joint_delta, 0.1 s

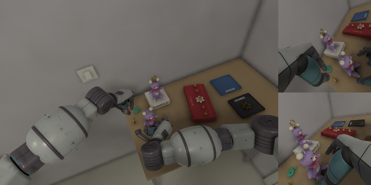R joints 83 -8 -97 102 8 -114 163, 546 336 73, 54 45 -71, 64 -77 0, 63, tips 21 1 153, 22 115 155, 8 54 93. L joints 83 94 -68 123 74 -49 24, 572 459 174, -1 -1 -100, -98 20 1, 0, tips 22 -43 153, 24 -74 155, 9 -54 93. Torso joints 485. Base. Camera 128 224 872, 61 22 -76, 15 -98 -16

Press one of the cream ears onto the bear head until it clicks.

R452507512485444514468499t500500500i500500500m500500499 L514448516547365383744499t500500500i500500500m499500500 B500500500
